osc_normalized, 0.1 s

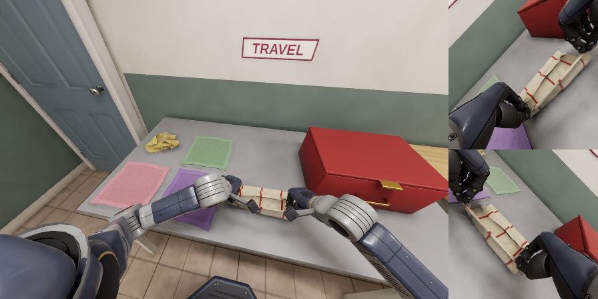R 400 -165 888, -1 0 -100, 97 25 0, 0, tips 15 41 124, 22 49 125, 7 49 126, -13 46 122, -28 49 110. L 403 44 888, 0 0 -100, -96 26 0, 0, tips 16 -41 125, 22 -49 125, 7 -48 126, -12 -47 122, -28 -49 109. Base. Head 12 43. Camera 114 16 1406, 72 15 -68, 20 -98 0

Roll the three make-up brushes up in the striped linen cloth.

[0.055, -0.004, 0.030, 0.000, 0.000, 0.000, 0.99, 0.000, 0.000, 0.000, 0.000, 0.000, 0.000, 0.000, 0.000, 0.000, 0.000, 0.000, 0.000, 0.000, 0.000, 0.000, 0.053, 0.003, 0.022, 0.002, 0.003, 0.015, 1.00, 0.000, 0.000, 0.000, 0.000, 0.000, 0.000, 0.000, 0.000, 0.000, 0.000, 0.000, 0.000, 0.000, 0.000, 0.000, 0.000, 0.000, 0.000, 0.000, 0.000]
